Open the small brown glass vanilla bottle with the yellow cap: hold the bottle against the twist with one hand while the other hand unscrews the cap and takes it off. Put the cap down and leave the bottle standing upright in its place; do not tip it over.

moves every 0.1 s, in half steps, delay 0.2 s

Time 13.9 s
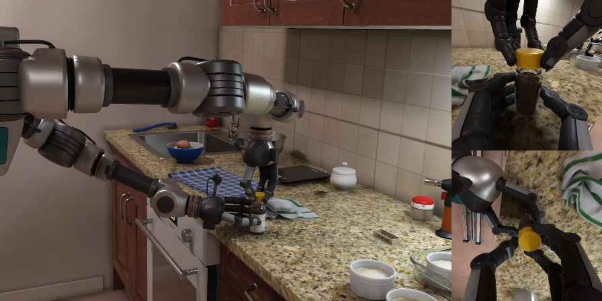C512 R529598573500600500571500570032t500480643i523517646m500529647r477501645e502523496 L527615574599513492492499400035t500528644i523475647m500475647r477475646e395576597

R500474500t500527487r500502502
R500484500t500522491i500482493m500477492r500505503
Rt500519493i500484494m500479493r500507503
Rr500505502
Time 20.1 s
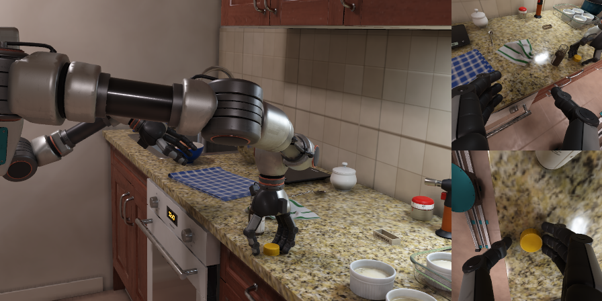C512 R534621542500600500587500549055t500460645i523535646m500533646r477535646e510531470 L477585613581559494493500400084t500552645i523450646m500450646r477450647e357590611

R500492500t500503500
R500476500500500500500m500504501
R498460498508502491500i500499500m500502500r500500501
R495450495516502478500m500501500r500499500e510452455
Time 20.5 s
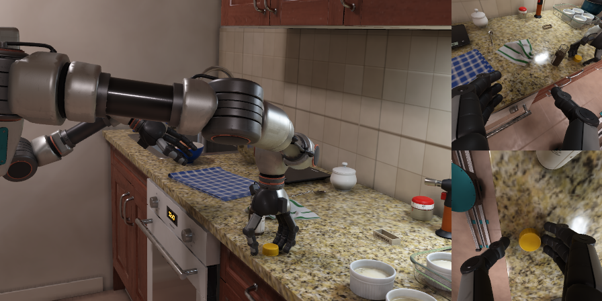C512 R534619543500600500587500549055t500462645i523538646m500534646r477537646e510530469 L477585613581559494493500400084t500552645i523450646m500450646r477450647e357590611

R489446492519500473500i500498500
R488448490519500473500
R488452490519500473500
R486454489521498473500
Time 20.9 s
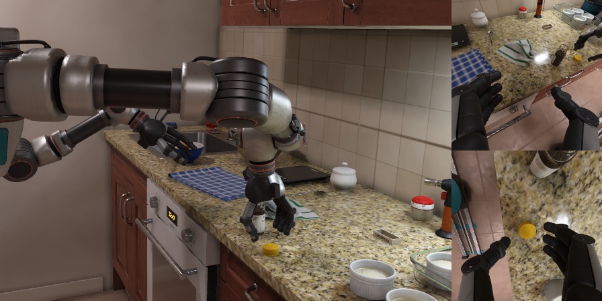C512 R532607541521597515585474547055t500463645i523536646m500535646r477536646e512520457 L477585613581559494493500400084t500552645i523450646m500450646r477450647e357590611

R482454489521498473500
R480456487519500473500
R478458484519500473500
R476458484521500473500
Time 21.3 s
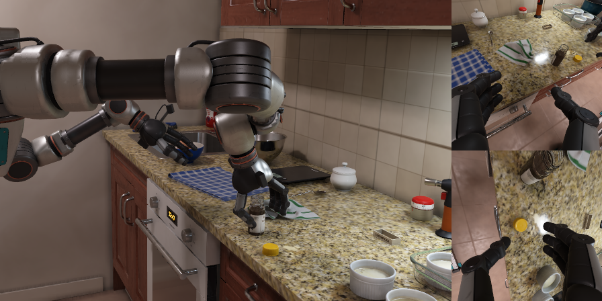C512 R529598539538588528577453542055t500463645i523536647m500535646r477536646e511513446 L477585613581559494493500400084t500552645i523450646m500450646r477450647e357590611

R478464484518500477500
R482472487513500480500
R486478489511500486500
R489486492508502489500
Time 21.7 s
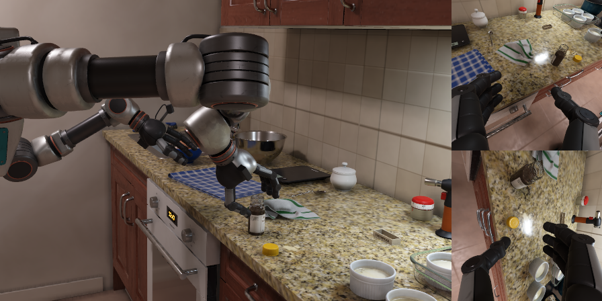C512 R525589536553575540567434534055t500463645i523536647m500535646r477536646e510512438 L477585613581559494493500400084t500552645i523450646m500450646r477450647e357590611

R494494497
R500498500500500498500
R500500500
hold
